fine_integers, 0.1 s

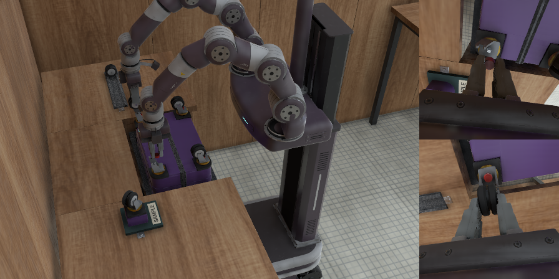R 492 -195 148, 1 -1 -100, -2 100 -1, 27. L 472 96 119, 0 -1 -100, -100 -1 0, 16. Base. Camera 643 1355 1273, -20 -72 -66, -96 28 -1
49178,-19498,14812,-335,31350,-80,2703,47242,9571,11948,22282,-22054,127,1638,0,0,0

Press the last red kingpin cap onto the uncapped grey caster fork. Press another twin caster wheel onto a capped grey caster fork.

49124,-19459,14673,-346,31344,-86,6,47235,9587,11644,22273,-22063,120,22,4,3,2
